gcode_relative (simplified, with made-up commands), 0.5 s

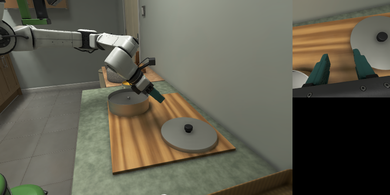R 886 -39 130, 70 7 -72, 10 -100 0, 51. Base. Camera 708 -684 429, 18 89 -41, 98 -20 -2

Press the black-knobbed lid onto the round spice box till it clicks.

G91 G1 X63.9 Y-94.7 Z-12.3 A-0.1 B0.0 C-16.5 S51.5
